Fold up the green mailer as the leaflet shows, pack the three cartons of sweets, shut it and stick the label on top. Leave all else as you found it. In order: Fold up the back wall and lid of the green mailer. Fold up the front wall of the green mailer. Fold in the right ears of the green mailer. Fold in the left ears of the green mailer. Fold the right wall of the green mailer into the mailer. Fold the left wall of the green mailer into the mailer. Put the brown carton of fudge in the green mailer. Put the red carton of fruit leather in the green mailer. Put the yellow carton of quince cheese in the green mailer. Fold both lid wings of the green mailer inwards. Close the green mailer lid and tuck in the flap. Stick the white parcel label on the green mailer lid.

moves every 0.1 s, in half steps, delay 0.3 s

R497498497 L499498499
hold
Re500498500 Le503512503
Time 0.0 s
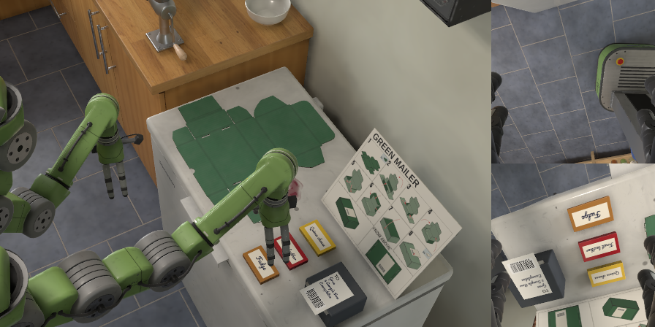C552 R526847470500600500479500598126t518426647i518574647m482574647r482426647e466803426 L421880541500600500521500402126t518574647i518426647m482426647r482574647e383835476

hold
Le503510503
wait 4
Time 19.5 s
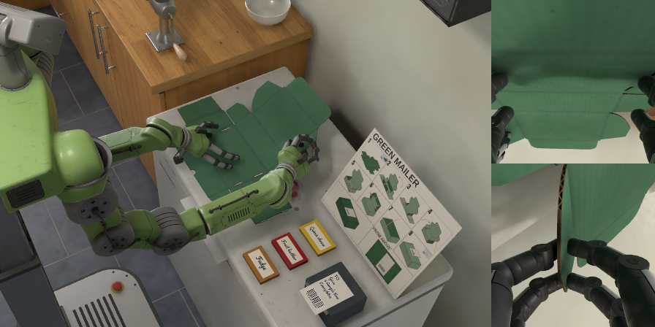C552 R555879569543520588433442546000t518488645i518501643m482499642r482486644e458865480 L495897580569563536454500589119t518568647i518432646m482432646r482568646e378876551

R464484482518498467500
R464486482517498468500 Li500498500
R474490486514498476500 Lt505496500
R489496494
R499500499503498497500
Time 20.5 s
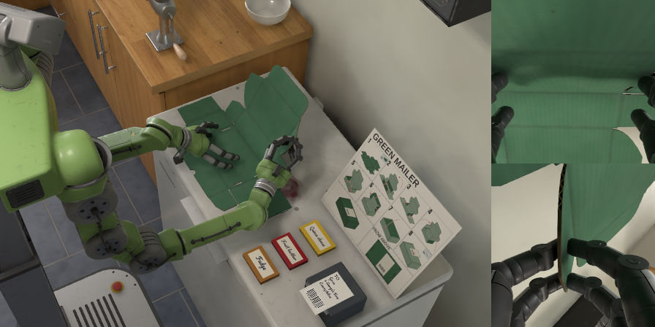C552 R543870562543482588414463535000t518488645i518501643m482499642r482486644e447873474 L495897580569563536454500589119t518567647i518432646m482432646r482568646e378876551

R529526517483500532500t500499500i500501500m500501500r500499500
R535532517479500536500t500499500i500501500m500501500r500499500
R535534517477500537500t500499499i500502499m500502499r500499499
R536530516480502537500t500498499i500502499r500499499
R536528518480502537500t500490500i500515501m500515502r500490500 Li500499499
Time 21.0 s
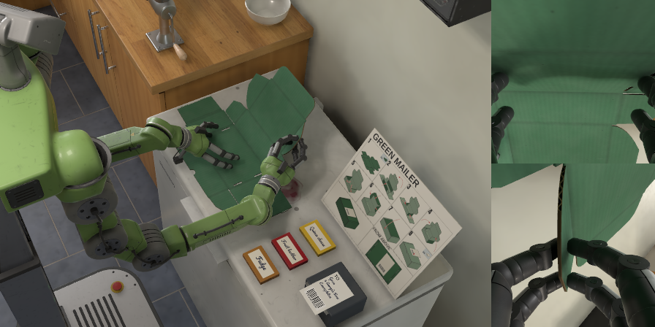C552 R548874565545497589420453538001t518486646i518502644m482500643r482484645e452870477 L495897580569562536454500589119t518567647i518432647m482432646r482568646e377876551

R536526518480500535500t500489501i500519502m500520503r500486501
R532524514482500530500t500493501i500517502m500519503r500485501
R522522509485502522500t500499500m500512502r500492501
R514520506488500517500t500501500i500504501r500499501 Lt506496501
R510520505489500515500i500502501m500503501r500504501
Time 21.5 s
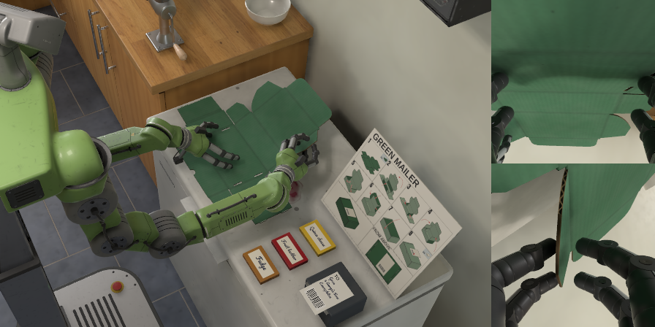C552 R557882569540527587439437548026t518476646i518517645m482515645r482472645e463862482 L495897580569562536454500589119t518568646i518432646m482432646r482568646e378876551

R513520505492500515500t500500501r500505501
R514520506492500515500r500505500
R509522510493498522500r500505500e533466515 Le494504500
R502522523494494532500 Li500499501
R497520530498492540500
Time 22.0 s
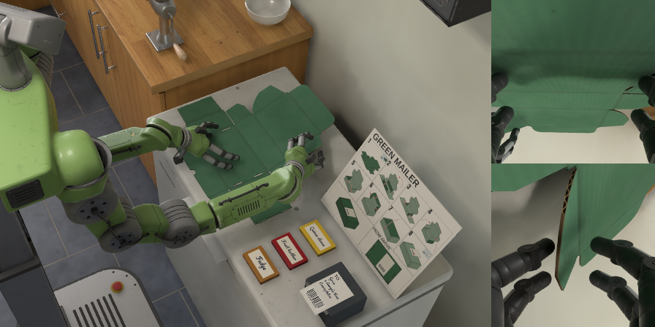C552 R560887570536540585448433553032t518476646i518524647m482524646r482470647e469858485 L495897580569562536454500589119t518568646i518432646m482432646r482568646e378876551

R493514534503494541500
R489510532508500539500
R486504532511506533500
R484494521515504519500 Lt505496501
R481476504520496498500 Li500499500
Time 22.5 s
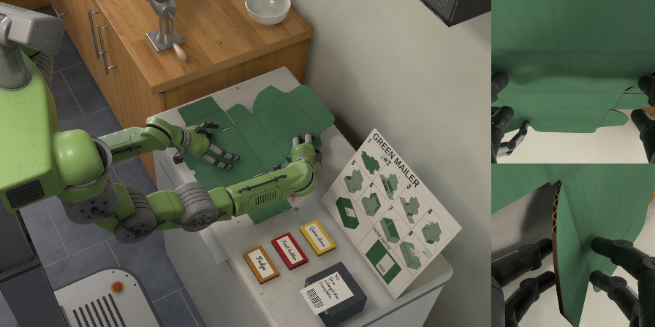C552 R559893577517549585471420552033t518476647i518524647m482524647r482475647e482845492 L495897580569563536454500589119t519568647i518432647m482432646r482568646e378877551

R476466486523490481500
R474462481525486471500
R470464479524482467500
R466468477523474463500
R463476477519468458500t500501499 Li500499499
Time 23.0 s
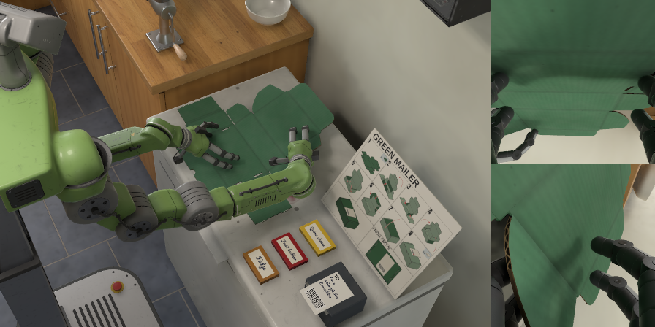C552 R555888579513537592475411539033t518475647i518524647m482524647r482475647e479849490 L495897580569563536454500589119t519568647i518432647m482432646r482568646e378877551

R464482479514468460500
R464488479512466459500
R464492479507466458500 Lt505495501
R466494477506466459500t501503499
R466498477503466459500
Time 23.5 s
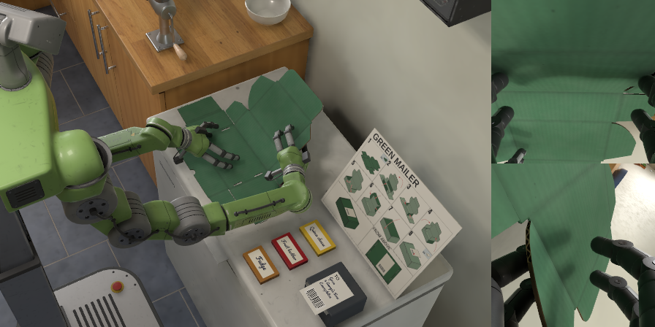C552 R545880574499517599439422513034t518474647i518524647m482524647r482475647e475855484 L495897580569563536454500589119t519568647i518432646m482432646r482568646e378877551

R466502477502466458500t501504499 Li500500501
R466510477500468459500t500505499
R467514479498470456500
R467518479496472455500t500506499 Li500500501
R464520479495474453500
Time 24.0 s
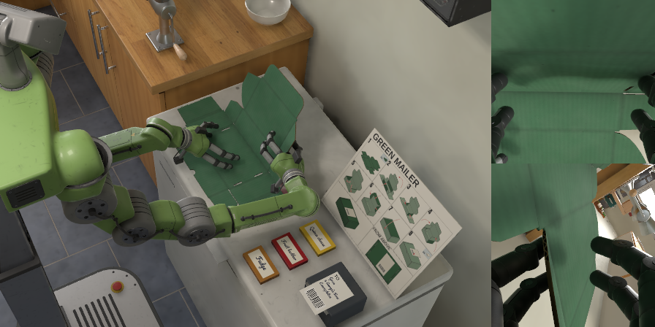C552 R533879567473518595411457483035t519473647i518524647m482524647r482475647e479853483 L495897580569563536454500589120t519568646i518432646m482432646r482568646e378877551

R465520480493476454500
R464520482492478453500t500506498
R465520483492482453500
R474518486493486463500
R489510494t501505499
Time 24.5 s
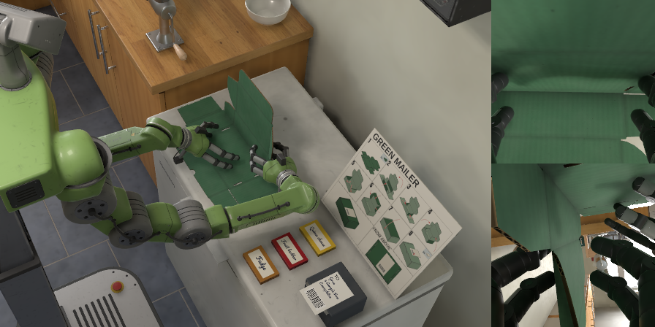C552 R524883561463537585408497462034t518474647i518524647m482524647r482475647e474857482 L495897580569563536454500589119t519568646i518432647m482432646r482568646e378877551

R500504500500498497500
Lt504495501
hold
R494508497499498490500
R481518491500492470500
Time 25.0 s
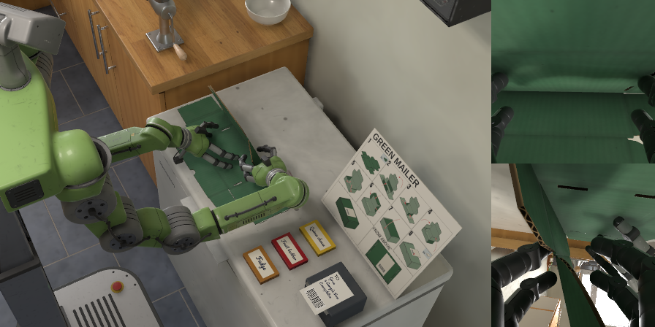C552 R519886558466547581413516454032t518476646i518524647m482524647r482475647e469860481 L495897580569562536454500589119t519567646i518432647m482432646r482568646e378877551

R472526485500488456500 Lt504496502
R471530483500486453500m500501500
R478524488500490465500
R490514495499496484500 Lt505495501
R508500500501502510500t500508498
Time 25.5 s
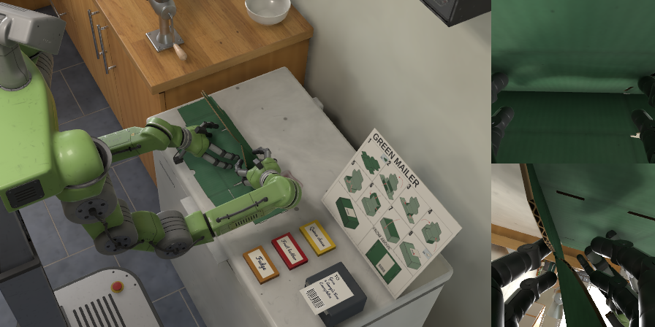C552 R515889556473554580423538448034t519474647i518524647m482524647r482475647e460865478 L495897580569563536454500589119t518568647i518432647m482432646r482568646e378877551

R528484501501508537500
R544474498502512555500t500509498
R551470496505514561500
R556472492502516561500m500499500 Lt505496501i500501500
R559480487498518559500t500502499
